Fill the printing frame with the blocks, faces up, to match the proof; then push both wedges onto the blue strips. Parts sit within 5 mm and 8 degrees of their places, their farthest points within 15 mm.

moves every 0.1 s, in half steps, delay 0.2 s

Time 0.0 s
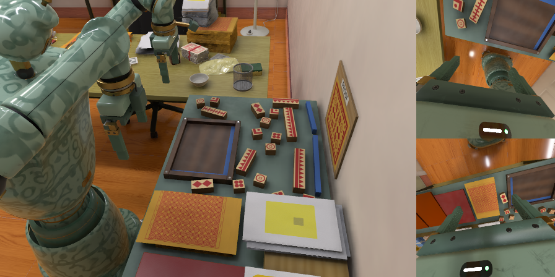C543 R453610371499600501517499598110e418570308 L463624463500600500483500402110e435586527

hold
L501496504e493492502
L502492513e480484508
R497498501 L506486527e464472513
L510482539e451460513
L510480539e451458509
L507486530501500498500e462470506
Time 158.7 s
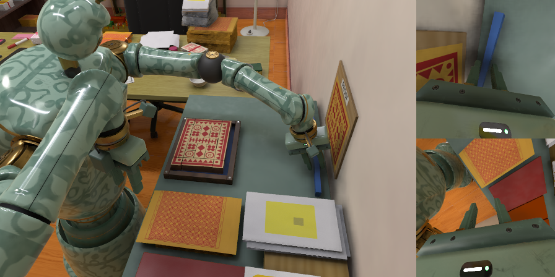C543 R452620345499600500587501450039e426587282 L569672400536593493409536519000e496616452

hold
hold
hold
hold
L491486508496496501500
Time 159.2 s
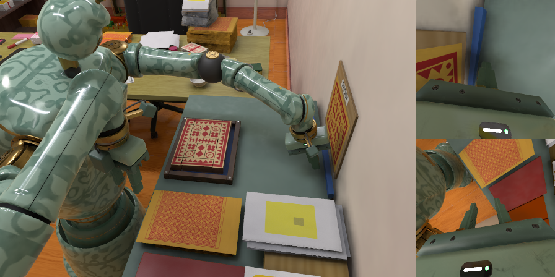C543 R452620345499600500587501450039e426587282 L569673400535593493409536519000e496616452

L482474517491486501530
L477470532482466504500
L475474544470444507540
L482480553463430509535
L492484556459424509540
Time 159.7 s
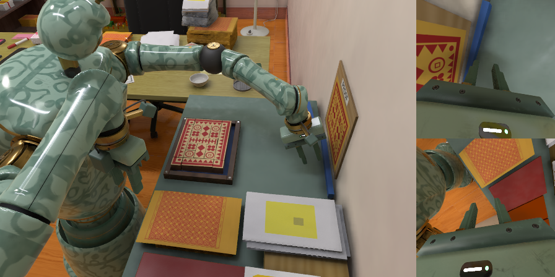C543 R452620345499600500587501450039e426587282 L565667406536593489407535492056e498612466

L503492554457422509535e494492568
L514500551457422509500e495496553
L527504545459426509500
L536506537463432509500
L536508525473450506500
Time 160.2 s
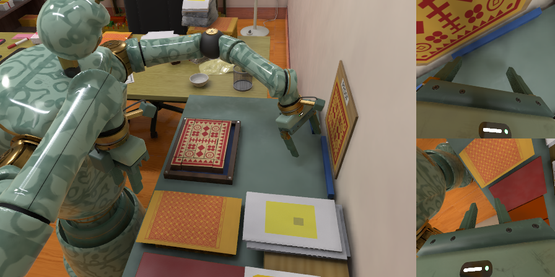C543 R452620345499600500587501450039e426587281 L567666419540590482437513424100e496611482

L529508514484468503500
L516504508494486500500
L506500502498496499500
hold
hold
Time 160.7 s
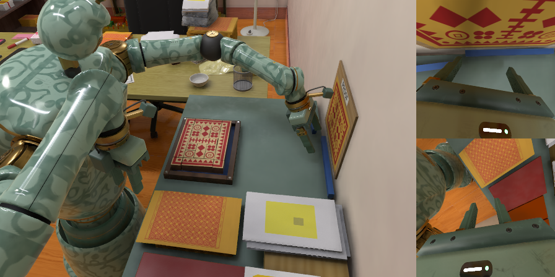C543 R452620345499600500587501450039e427587282 L573668423543588481460500409100e496613482

L505510504
L512522508501498498500
L515528505
L514526496
L510518495
L508514496
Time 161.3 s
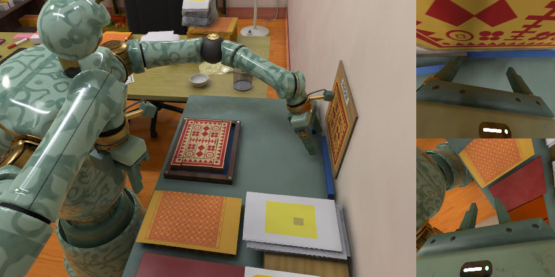C543 R452620345499600500587501450039e427587282 L576673424544588481460500408100e497617480

L503506492
L498500487
L494498487500502500500
L491498489500504500500
L485500489500506500500
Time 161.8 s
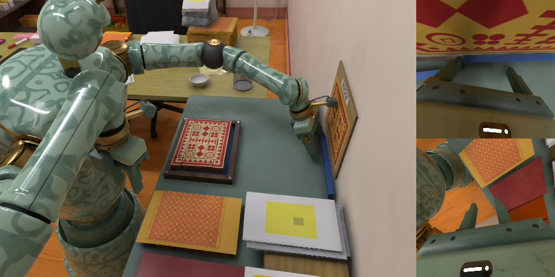C543 R452620345499600500587501450039e427587282 L577675422544588481460500408100e497618477

L477500488500508500500
L466500489500512500500
L458498488500514500500e497490528
L449500487500514500500
L445500488502514501500
